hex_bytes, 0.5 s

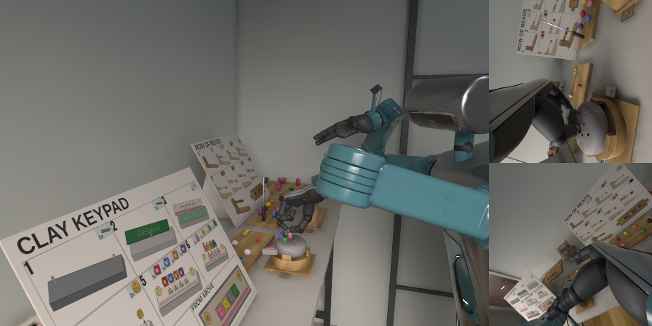R 256 96 1011, -55 12 -83, -75 39 54, 96, tips 15 -12 123, 21 106 124, 4 106 125. L 104 335 867, -41 86 -32, 70 7 -71, 2, tips 17 -34 106, 18 -57 108, 6 -44 65. Camera 408, 0 18 98, 100 0 0

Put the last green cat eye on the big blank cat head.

80080080080080080000080080080080080080080080080081D804830800800800FFF800800800800800800800800800
